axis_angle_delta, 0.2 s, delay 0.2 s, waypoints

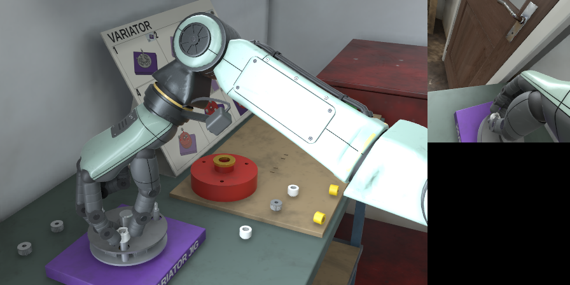R 610 25 889, 0 0 -100, 73 68 0, 9, tips 20 42 149, 31 70 150, 8 71 151, -13 50 71. Camera 238 451 1278, 44 -79 -43, -88 -48 0

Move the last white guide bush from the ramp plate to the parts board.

position: -1.0 -3.3 3.9; rotation: -0.04 -0.01 -1.00 0.4; gripper: 0.0; thumb: 0.2 1.4 -0.4; index: -0.1 -0.5 -0.2; middle: 0.0 -0.8 -0.3; ring: 0.0 0.2 -0.4
